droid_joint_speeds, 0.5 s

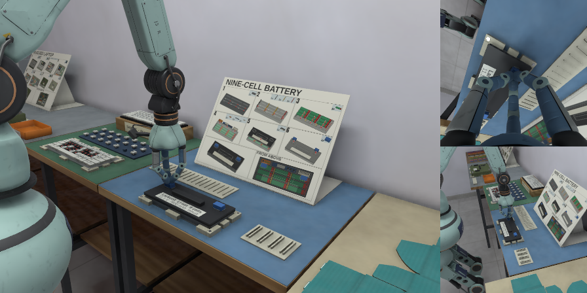R joints 0 27 130 1 15 -5, 352 -2 53, 2 0 -100, 100 6 2, 0, tips 0 -8 147, 6 3 147, -6 3 147. Torso joints 274. Base. Camera -168 -658 442, 69 63 -34, 68 -73 2

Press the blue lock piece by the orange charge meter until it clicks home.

[0.00, 0.08, -0.02, 0.00, -0.06, 0.00, 0.92, 0.000, 0.033, -0.021, -0.040, -0.022, -0.033, 0.040, -0.024, -0.033, -0.001, 0.000, 0.000, 0.000]
